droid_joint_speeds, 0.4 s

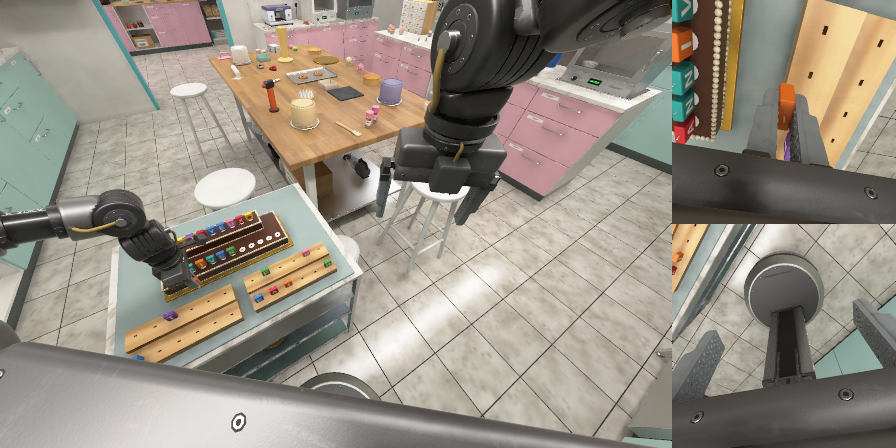R joints 156 8 -127 122 -34 43 -156, 377 -86 499, 0 0 -100, 0 -100 0, 110. L joints 79 73 -105 117 -69 -14 79, 360 466 137, 0 0 -100, -79 -62 0, 11. Torso joints 859. Camera 126 11 750, 64 9 -77, 13 -99 0

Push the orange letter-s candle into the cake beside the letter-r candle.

[0.00, 0.00, 0.00, 0.00, 0.00, 0.00, 0.00, 0.00, 0.11, -0.51, 0.07, -0.57, -0.10, 0.23, -0.02, 1.00, 0.000]
